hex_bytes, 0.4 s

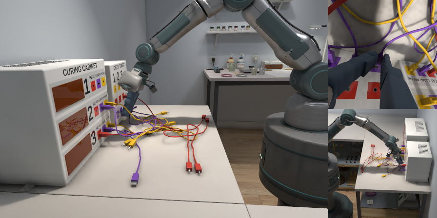R -161 259 797, -39 91 -14, -5 -18 -98, 12. Base. Camera 314, -1 30 96, 100 3 0

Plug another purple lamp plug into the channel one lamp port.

7957FF831800800800FFF800800800
